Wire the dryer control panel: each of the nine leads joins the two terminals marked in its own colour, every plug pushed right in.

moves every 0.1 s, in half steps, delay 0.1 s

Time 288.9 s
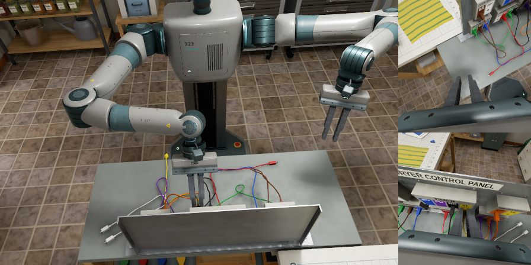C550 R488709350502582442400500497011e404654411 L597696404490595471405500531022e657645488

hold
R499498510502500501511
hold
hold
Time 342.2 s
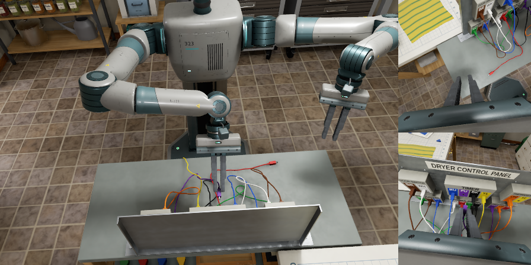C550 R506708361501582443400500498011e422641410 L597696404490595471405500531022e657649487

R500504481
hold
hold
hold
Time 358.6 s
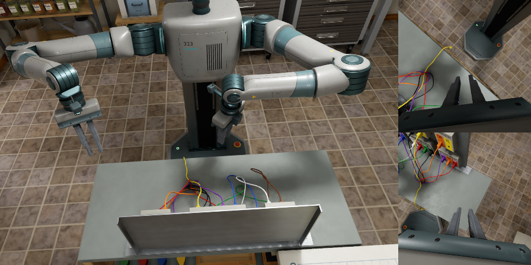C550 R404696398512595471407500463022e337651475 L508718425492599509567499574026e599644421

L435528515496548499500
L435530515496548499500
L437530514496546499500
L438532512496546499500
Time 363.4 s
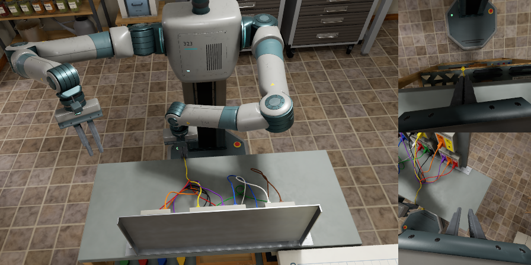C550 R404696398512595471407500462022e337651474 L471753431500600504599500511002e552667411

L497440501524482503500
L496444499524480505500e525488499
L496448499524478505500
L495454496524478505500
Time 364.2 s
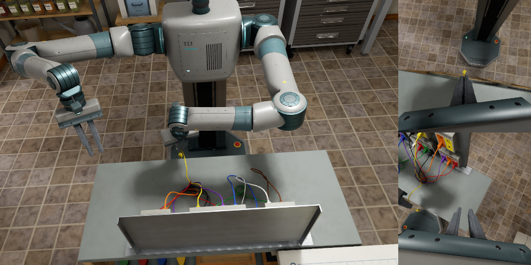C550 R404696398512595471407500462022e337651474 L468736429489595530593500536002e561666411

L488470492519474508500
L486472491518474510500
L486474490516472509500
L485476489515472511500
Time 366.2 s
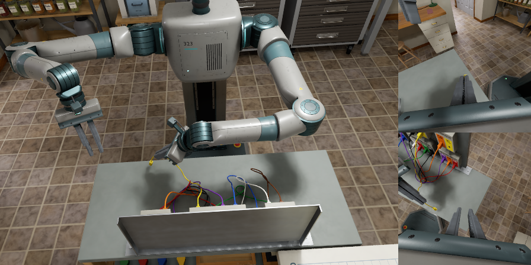C550 R404696398512595471407500462022e337651475 L447725412433571522531500595002e576677413

L470502470501470511500
L468504469501468511500
L468504469500468508500
L469504472501470509500
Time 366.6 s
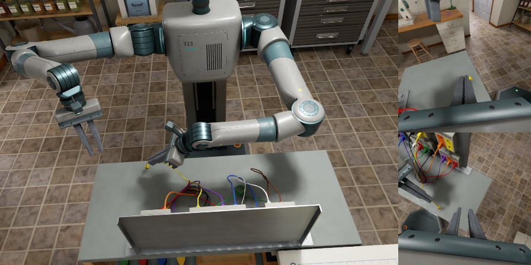C550 R404696398512595471407500462022e337651475 L442726407427567511515500599002e576678413

L474502475500474508500e482498497
L484502485e490494497
L494500494499492502500e494494498
Le498500499
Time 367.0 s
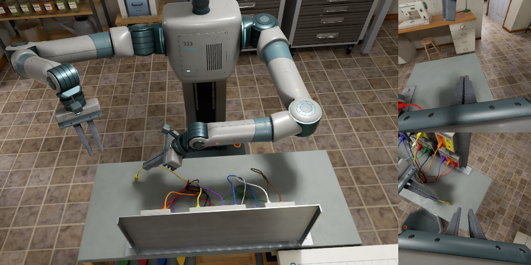C550 R404696398512595471407500462022e337652474 L438726402423564501501500600002e574677413

hold
hold
hold
hold
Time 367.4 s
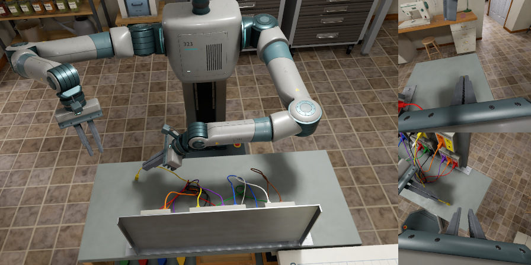C550 R404696398512595471407500462022e337652474 L438726402423564500500500600002e574677413

L518514501499500496500
L535530502499500491500
L546546501498500485500
L547552504499500483500
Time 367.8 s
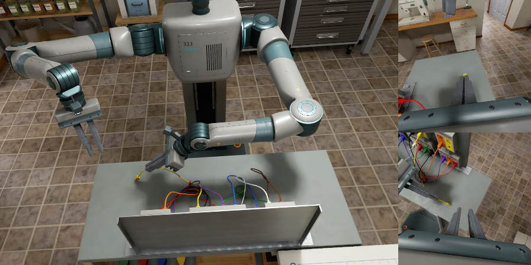C550 R404696398512595471407500462022e337652474 L442731402426568500500500600002e576677413

L543558503500500481500
L539562504500500481500
L529560503500500481500
L522554503501500484500
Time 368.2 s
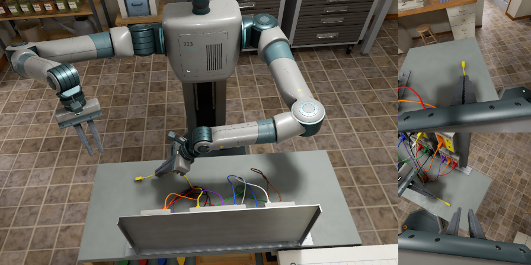C550 R404696398512595471407500462022e337652474 L449742402434575500500500600002e577678413

L511536504500500487500
L508516502500500494520
hold
hold
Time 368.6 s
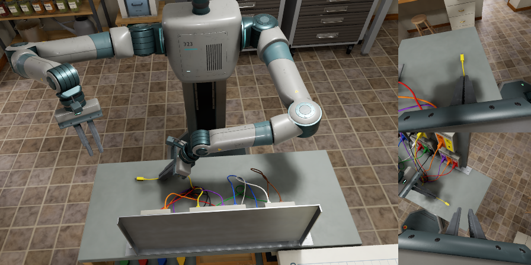C550 R404696398512595471407500462022e337652474 L450746402438579500500500600022e575679413

L501498503
L499494502
L487474502e483478495
L472452502499500497500
L449440501500500494500
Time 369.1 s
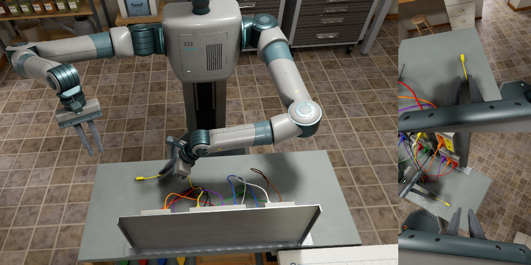C550 R404696398512595471407500462022e337651474 L449744402438579500500500600022e573676412

L434444503500500492500
L424458502500500494500
L427472500499500496500
L449484501
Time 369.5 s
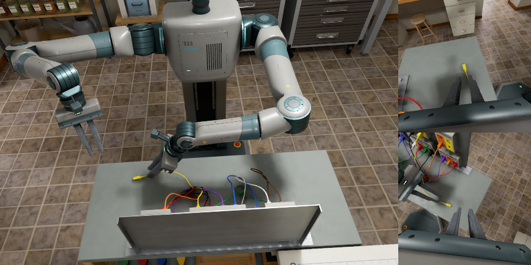C550 R404696398512595471407500463022e337651475 L437736402442581500501500600022e559670411

hold
hold
hold
L501498503
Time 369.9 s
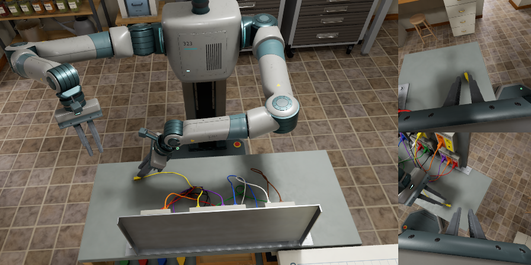C550 R404696398512595471407500462022e337651474 L432734402443582500500500600022e556669411

hold
hold
hold
L490510505500488500500
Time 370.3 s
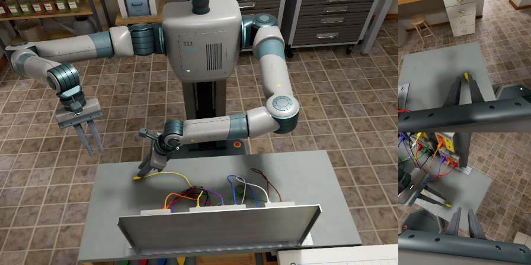C550 R404696398512595471407500462022e337651474 L432735402442582500500500600022e555669411

L481524509500476500500
L474538511500470500500e464510501
L476544509500474500500e460514502
L481544507500480500500
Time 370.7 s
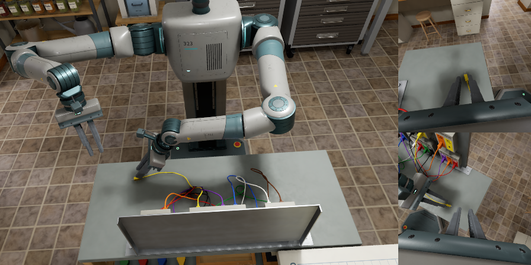C550 R404696398512595471407500462022e337651474 L429739403443582493487500599022e551670411

L490542505500488500500
L497532503500492500500
L501520503
L501508503
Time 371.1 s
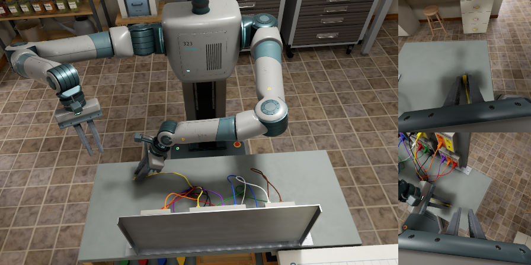C550 R404696398512595471407500462022e337651474 L427746403444582489480500598022e548674411

hold
hold
L501498503500500500478
hold
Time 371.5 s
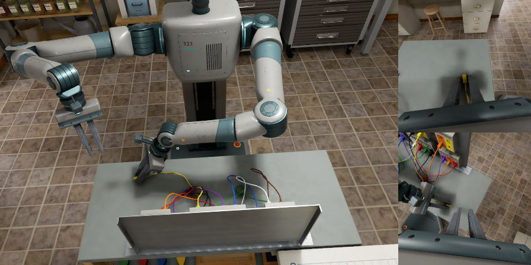C550 R404696398512595471407500462022e337651474 L427747404444582489480500598021e548675411

hold
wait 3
L502472501498496499500
L505444497498492499500
L509416490500482500500
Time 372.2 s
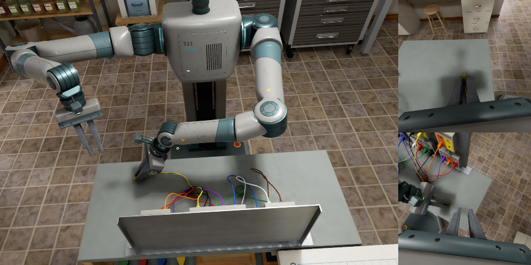C550 R404696398512595471407500462022e337651474 L427745403444582488478500598011e548672411

L516404482500470500500
L520406475500462500500e503438499
L523416472500458500500e500442500
L524430470500456500500e493448502
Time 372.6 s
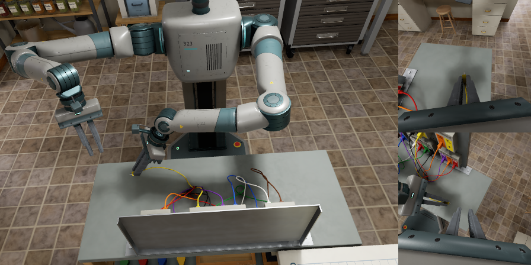C550 R404696398512595471407500462022e337651474 L429730400447582478461500592011e549662411

L525440468500454500500
L525450468500454500500
L525454468498454499500
L527460466498454499500
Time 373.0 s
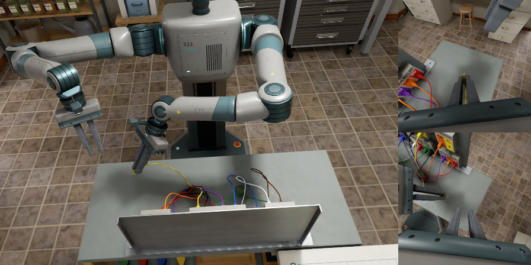C550 R404696398512595471407500462022e337652474 L433720394455582465438500578011e547655411

L527466466498454499500
L528472463500456500500
L529476461499456502500
L532480458500456500500
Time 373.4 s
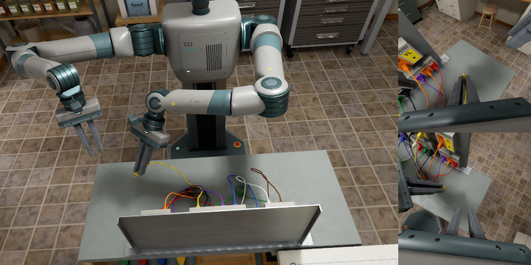C550 R404696398512595471407500462022e337652474 L437714387467582454419500558011e544651412

L534482458498454499500e475482505
L536484452498454499500e475484505
L538484451498454499500e475486505
L540482443500454500500e480492504
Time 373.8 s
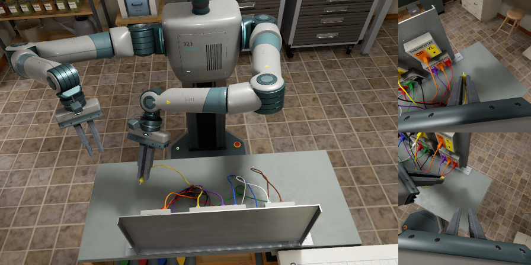C550 R404696398512595471407500462022e337651474 L443711379481582446406500533011e541648413

L541480435500456500500e475492505
L541482421500458500500
L538488411498462499500
L528496415498472499500
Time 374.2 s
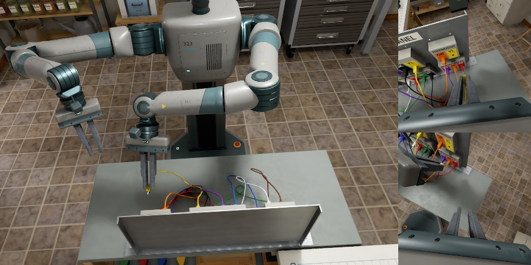C550 R404696398512595471407500462022e337651474 L450709366496582443400500507011e537647413

L519502426498482499500
L510502455
L504500480
L503498497497500501500
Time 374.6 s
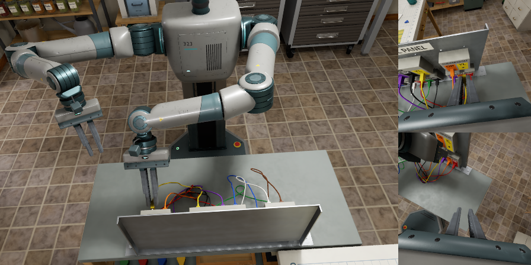C550 R404696398512595471407500462022e337651474 L453709354503582443400501496011e534649414

hold
hold
hold
L501496496
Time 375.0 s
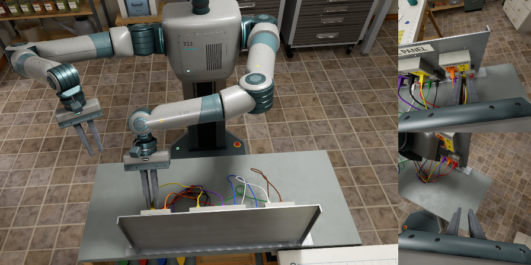C550 R404696398512595471407500462022e337651474 L453709354502582443400500496011e534649414

L501496490
L502496486
L503498482
L502498480
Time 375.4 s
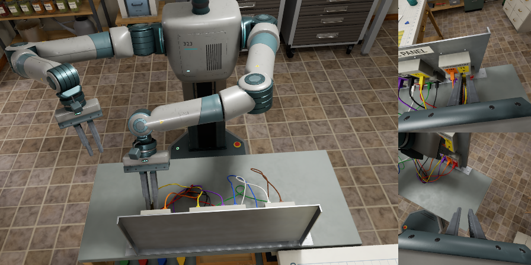C550 R404696398512595471407500462022e337651474 L453709352502582443400500496011e534650414

L503498476
L504496472e487504502
L504496468e489504503
L504496472e487498502
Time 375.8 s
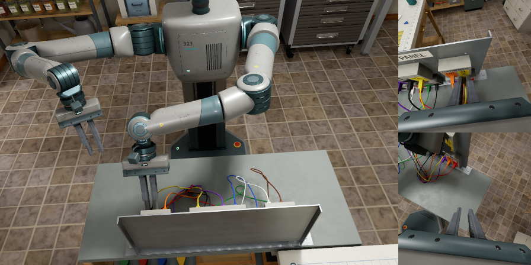C550 R404695398512595471407500462022e337651474 L453709349502583444400500497011e532650414

L505496478e496504501
L503498490e502498501
L503498505
L503498509
